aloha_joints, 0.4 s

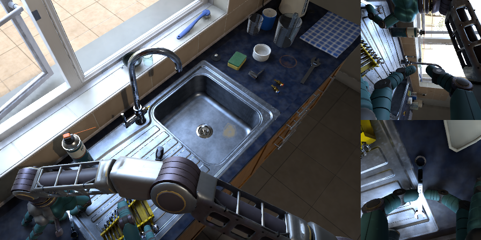R joints 15 60 5 48 -25 69 -28, 883 -417 161, 0 1 -100, 91 41 1, 12, tips 0 -20 206, 37 157 213, 0 20 210, -37 159 211. L joints 28 77 70 126 8 -30 86, 613 -359 423, 41 -90 -13, 6 -11 99, 27, tips 0 29 232, 37 -164 207, 0 -27 235, -37 -163 207. Torso joints 74. Camera 440 -134 1301, 1 -53 -85, -100 0 -1
[0.481, 1.350, 1.216, 2.196, 0.144, -0.531, 1.494, 0.14, 0.000, 0.029, 0.232, 0.037, -0.164, 0.207, 0.000, -0.027, 0.235, -0.037, -0.163, 0.207, 0.264, 1.041, 0.094, 0.842, -0.445, 1.208, -0.496, 0.06, 0.000, -0.020, 0.206, 0.037, 0.157, 0.213, 0.000, 0.020, 0.210, -0.037, 0.159, 0.211, 0.074]

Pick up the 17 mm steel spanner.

[0.481, 1.350, 1.216, 2.196, 0.145, -0.531, 1.494, 0.14, 0.000, 0.030, 0.232, 0.037, -0.165, 0.207, 0.000, -0.027, 0.235, -0.037, -0.164, 0.207, 0.264, 1.045, 0.092, 0.840, -0.446, 1.210, -0.496, 0.00, 0.000, -0.015, 0.205, 0.037, 0.145, 0.221, 0.000, 0.011, 0.206, -0.037, 0.145, 0.222, 0.074]
